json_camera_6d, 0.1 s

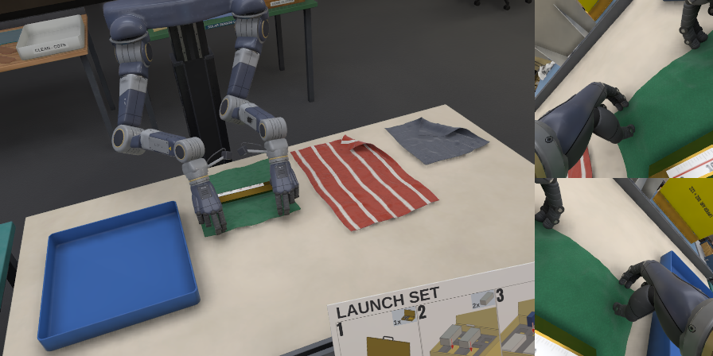R -148 137 1337, 10 79 61, 37 54 -76, 38, tips 15 21 124, 23 73 125, 6 73 125, -10 40 66, -21 39 59. L 43 86 1372, 10 79 61, -17 -59 79, 37, tips 15 -20 124, 23 -73 125, 6 -73 125, -10 -40 66, -22 -39 60. Base. Camera 916, -10 -79 -60
{"right": {"position": [-0.148, 0.137, 1.337], "rotation": [0.922, -0.303, 0.240, 0.373, 0.537, -0.757], "gripper": 0.038, "thumb": [0.015, 0.021, 0.124], "index": [0.023, 0.073, 0.125], "middle": [0.006, 0.073, 0.125], "ring": [-0.010, 0.040, 0.066], "little": [-0.021, 0.039, 0.059]}, "left": {"position": [0.043, 0.086, 1.372], "rotation": [-0.979, 0.186, -0.079, -0.175, -0.586, 0.791], "gripper": 0.037, "thumb": [0.015, -0.020, 0.124], "index": [0.023, -0.073, 0.125], "middle": [0.006, -0.073, 0.125], "ring": [-0.010, -0.040, 0.066], "little": [-0.022, -0.039, 0.060]}, "base": [0.000, 0.000, 0.000]}

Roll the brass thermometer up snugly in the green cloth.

{"right": {"position": [-0.149, 0.140, 1.340], "rotation": [0.923, -0.302, 0.240, 0.374, 0.547, -0.749], "gripper": 0.031, "thumb": [0.015, 0.025, 0.125], "index": [0.023, 0.070, 0.126], "middle": [0.006, 0.070, 0.126], "ring": [-0.010, 0.040, 0.066], "little": [-0.021, 0.039, 0.059]}, "left": {"position": [0.042, 0.088, 1.376], "rotation": [-0.980, 0.185, -0.078, -0.174, -0.596, 0.784], "gripper": 0.032, "thumb": [0.015, -0.024, 0.124], "index": [0.024, -0.070, 0.125], "middle": [0.006, -0.069, 0.125], "ring": [-0.010, -0.040, 0.066], "little": [-0.021, -0.039, 0.059]}, "base": [0.000, 0.000, 0.000]}
